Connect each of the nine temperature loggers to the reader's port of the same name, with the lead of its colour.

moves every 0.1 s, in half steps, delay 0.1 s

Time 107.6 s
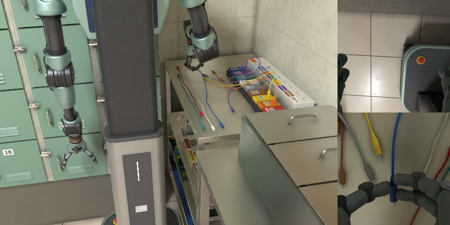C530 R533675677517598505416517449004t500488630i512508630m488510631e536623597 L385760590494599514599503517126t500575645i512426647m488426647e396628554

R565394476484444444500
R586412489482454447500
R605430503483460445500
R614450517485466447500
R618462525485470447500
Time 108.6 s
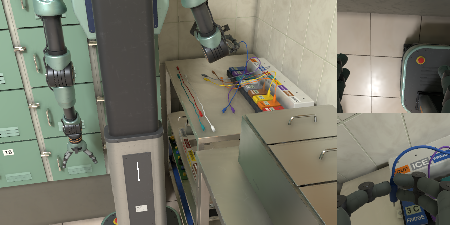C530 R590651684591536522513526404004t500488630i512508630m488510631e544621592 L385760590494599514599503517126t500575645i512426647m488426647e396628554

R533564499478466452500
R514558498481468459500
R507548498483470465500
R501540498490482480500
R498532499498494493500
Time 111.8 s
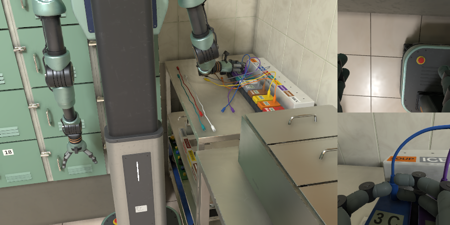C530 R594675684590509542542501409004t500489629i512508631m488511631e536623595 L385760590494599514599503517126t500575645i512426647m488426647e396628554

R495530494
R498518496496498505500
R500506497
R500502497
R501500498
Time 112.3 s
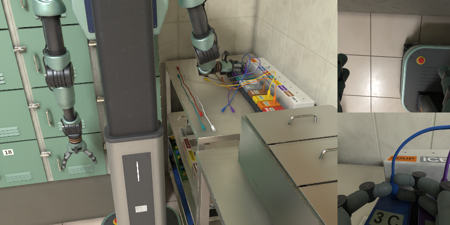C530 R594675684590511543543500410004t500489630i512508631m488511632e536624594 L385760590494599514599503517126t500575645i512426647m488426647e396628554

L500498500
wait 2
R500502497
R500504497t500511492i500492494m500490493
Rt500500497i500502498m500500497
Rt500492500i500509500m500507499
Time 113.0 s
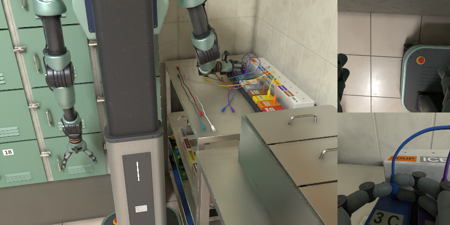C530 R594675684590511543543501410004t500489629i512509631m488511632e536623594 L385760590494599514599503517126t500575645i512426647m488426647e396628554

Rt500491500i500510500m500508499
Rt500490502i500511501m500508500
Rt500496501i500505501
Rt500499500i500502500m500504501
R499496494
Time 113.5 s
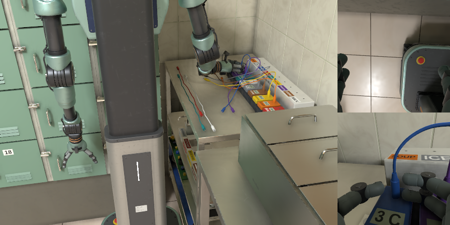C530 R594675684590511543543500410022t500479630i512519631m488518630e536623594 L385760591494599514599503517126t500575645i512426647m488426647e396628554

R491492488t500501500
R481486486m500502501
R470474483
R466464482502504501500i500499500m500499500
R466458485511518516500
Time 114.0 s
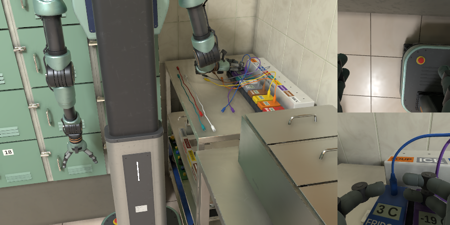C530 R589672681590511543543500410022t500480630i512519630m488520631e536624589 L385760590494599514599503517126t500575645i512426647m488426647e396628554

R468456489519534531500
R460454493524542542500m500499500
R450456493524544548500
R432460497530546554500
R414470499532548558500
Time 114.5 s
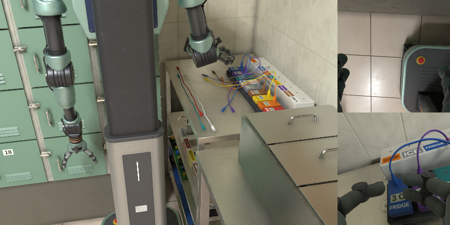C530 R575660679589543514499531405021t500480630i512518630m488519631e532625592 L385760591494599514599503517126t500575645i512426647m488426647e396628554

R400490504532546558500
R392508512532544558500
R388524517532542558500
R390534518532544558500
R397538518530546557500
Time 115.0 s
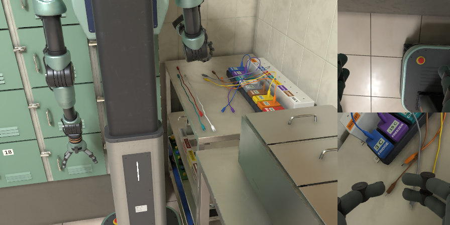C530 R548663681560580502448541425021t500480630i512518630m488519631e525624601 L385760591494599514599503517126t500575645i512426647m488426647e396628554

R404540519527550557500
R411544516525554561500
R426542513522552558500
R444538506515548551500
R462528501509540542500
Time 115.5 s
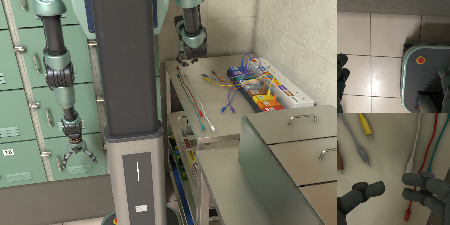C530 R521676686509599505404510473021t500480630i512518630m488519631e526622604 L385760591494599514599503517126t500575645i512426647m488426647e396628554

R483514500505522524500
R497504498501506508500
hold
hold
hold
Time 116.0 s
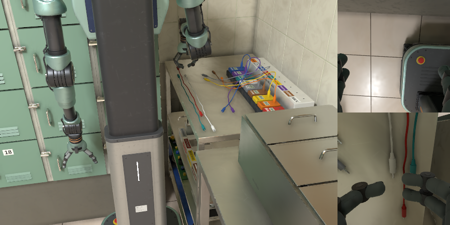C530 R518678686498600506402499483021t500480630i512518630m488519631e529622603 L385760590494599514599503517126t500575645i512426647m488426647e396628554

hold
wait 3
R504532481500500507500
R507562468500502513500
R506558475500502510500
R503536490
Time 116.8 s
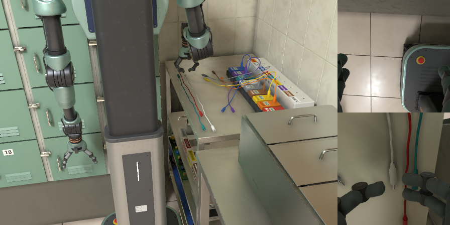C530 R519685683494600506402495483021t500480630i512518630m488519631e531623600 L385760591494599514599503517126t500575645i512426647m488426647e396628554

R500520500
R497510500
R498504499
hold
hold
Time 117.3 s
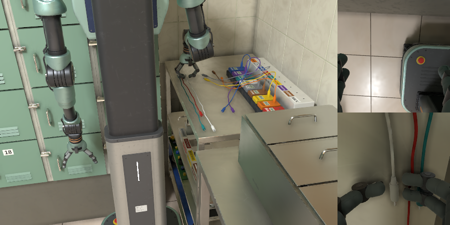C530 R519691682492599506402493483021t500480630i512518630m488519631e531623600 L385760591494599514599503517126t500575645i512426647m488426647e396628554

Rt500504500i500496500m500496500
Rt500505500i500495500m500495500
Rm500495500
Rt500504500i500495500m500495500
Rt500503500i500495500m500495500
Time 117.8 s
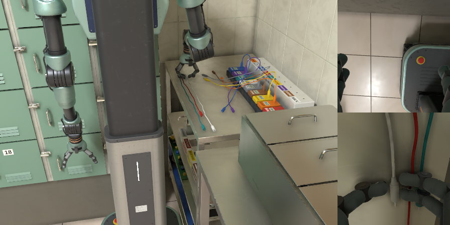C530 R519691682492599506402493483013t500484630i512514630m488515630e531623600 L385760590494599514599503517126t500575645i512426647m488426647e396628554

Rt500503500i500495500m500495500
Rt500504500i500495500m500495500
Rt500499499i500495500m500501500
Rt500500499i500499500m500499500
R501502498t500503497i500498498m500497498
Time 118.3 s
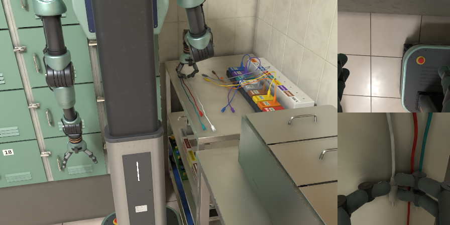C530 R519691682492599506402493483005t500487630i512509631m488510631e531623600 L385760590494599514599503517126t500575645i512426647m488426647e396628554

Ri500499499
hold
Ri500498499
R500502497t500504498m500496499
Rt500505498
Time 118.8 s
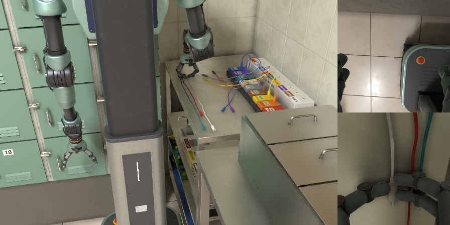C530 R520691682492599506402493483005t500487629i512508630m488510630e531623600 L385760590494599514599503517126t500575645i512426647m488426647e396628554

hold
Rt500506497i500496498m500495498
hold
Rt500507497i500495498m500494497
hold
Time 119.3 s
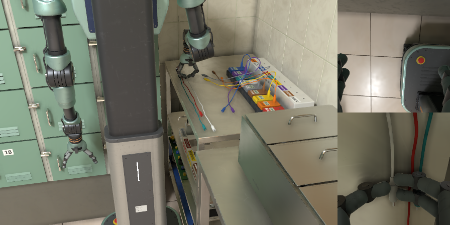C530 R520691682492599506402493483005t500487629i512508630m488510631e531623600 L385760590494599514599503517126t500575645i512426647m488426647e396628554

Rt500508496i500495497m500493496
hold
Rt500509495i500494497m500492496
hold
R500498497
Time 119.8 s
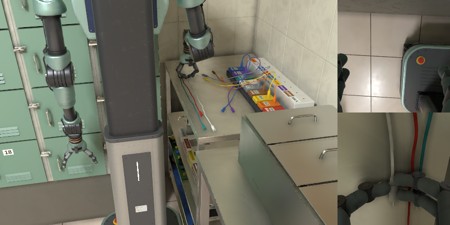C530 R519691682492599506402493483004t500488630i512508630m488510631e531623600 L385760590494599514599503517126t500575645i512426647m488426647e396628554

R500490497
R501478496
R503468492501496498500
R507456480503478485500
R512440467507456470500
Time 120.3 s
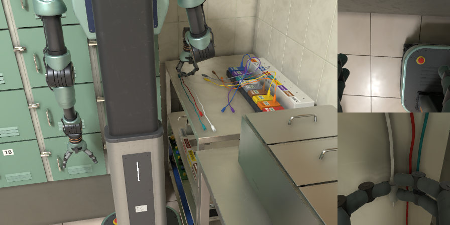C530 R520688681492599506402493482004t500488630i512508631m488510631e532623599 L385760591494599514599503517126t500575645i512426647m488426647e396628554

R520416455509442462500
R532396447506438458500
R549396444502446457500
R566408444498454456500i500493495m500491495
R585424446492462454500
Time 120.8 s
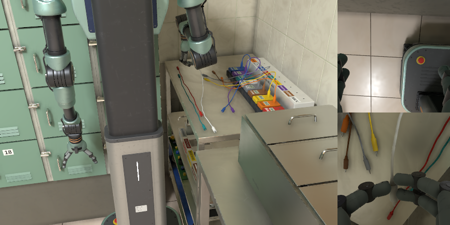C530 R530662668524596516429529436004t500488630i512508631m488510631e536625583 L385760590494599514599503517126t500575645i512426647m488426647e396628554

R599444446487470450500
R611460450484476448500
R617470452480480446500
R618478455476484445500
R618484458474486444500
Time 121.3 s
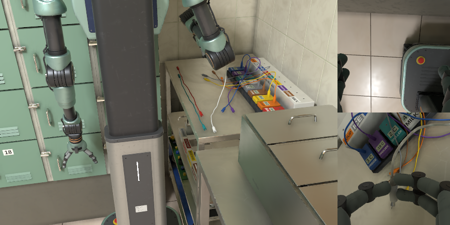C530 R556650656558580515462543418004t500488630i512508631m488510631e550621575 L385760591494599514599503517126t500575645i512426647m488426647e396628554

R617490460472488444500
R621496457469490445500
R615510458467490443500
R604528460466490445500
R578550465468486452500
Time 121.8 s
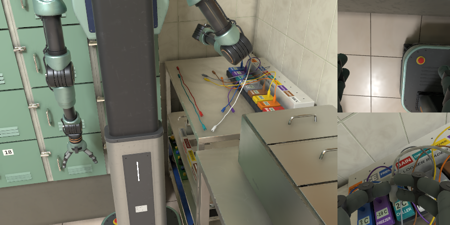C530 R589648646590544506492529405004t500488630i512508631m488510631e562613567 L385760590494599514599503517126t500575645i512426647m488426647e396628554

R549564474471482459500
R523564485476480465500
R510556493479480472500
R501544498486486485500
R498538499
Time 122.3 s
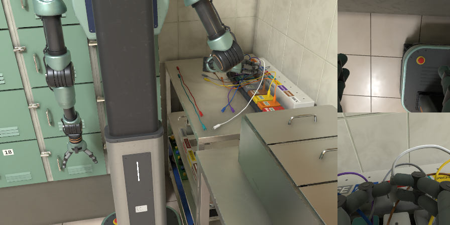C530 R603662640598510514514503401004t500488630i512508630m488510631e552618562 L385760590494599514599503517126t500575645i512426647m488426647e396628554

R497522498t500510494i500493496m500491496
hold
R498500499
hold
hold
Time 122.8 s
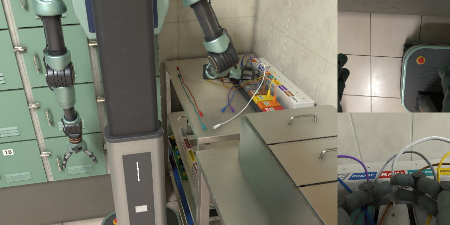C530 R603667640598509517517500401004t500488630i512508631m488510631e549620563 L385760590494599514599503517126t500575645i512426647m488426647e396628554

hold
hold
hold
R491506498
R484514498499500502500
R490514500
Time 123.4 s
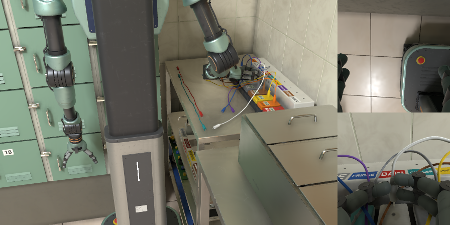C530 R602668640598509517517500401004t500488630i512508631m488510631e548620564 L385760590494599514599503517126t500575645i512426647m488426647e396628554

R500510500
R503508500
R501508498
R500512497
R500514497
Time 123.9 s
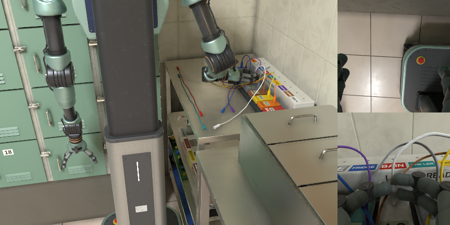C530 R601671641598510516517500401004t500488630i512508631m488510631e546621565 L385760590494599514599503517126t500575645i512426647m488426647e396628554

R500510497
hold
hold
hold
hold
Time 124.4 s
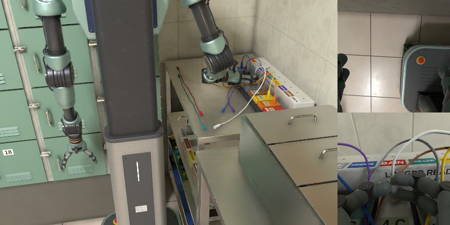C530 R601673640598509517517500401004t500488630i512508631m488510631e545622566 L385760590494599514599503517126t500575645i512426647m488426647e396628554

R497514498
R494524498t500514490i500489493m500487492
R495532496t500516488i500487491m500485491
R495532496t500517488
R494532495i500486491
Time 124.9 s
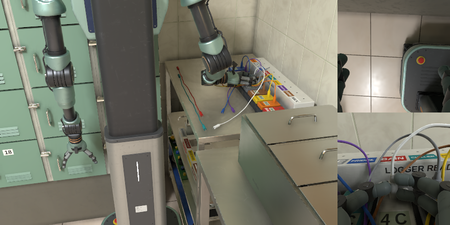C530 R601675641598508517517500401004t500488630i512508631m488510631e544623568 L385760590494599514599503517126t500575645i512426647m488426647e396628554

R495528496
R498516496
R501504496
R502500497
R502498497
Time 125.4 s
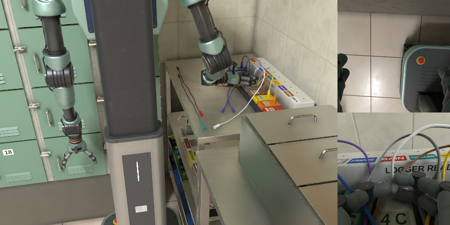C530 R601675641598509517517500401004t500488630i512508631m488510632e544622567 L385760590494599514599503517126t500575645i512426647m488426647e396628554

hold
hold
R500500497t500515489i500488492m500486491
R500504497t500507494i500496496m500495495
Rt500496499i500506499m500505498
R500502497t500492500i500510499m500508499
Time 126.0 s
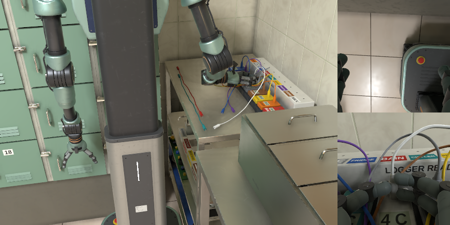C530 R601675641598509517517500401004t500488630i512508631m488510632e544622567 L385760590494599514599503517126t500575645i512426647m488426647e396628554

Rt500491501i500511500m500509500
Rt500493500m500508500
Rt500498499i500503500m500506500
Rt500500499
Rt500501500m500503501
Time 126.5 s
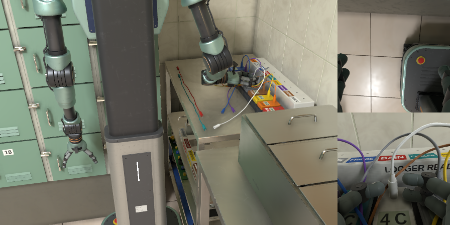C530 R601675641598510516516500401023t500480629i512519630m488520630e544622567 L385760591494599514599503517126t500575645i512426647m488426647e396628554

hold
Rm500501501
R491494496
R478488493m500499500
R468476493
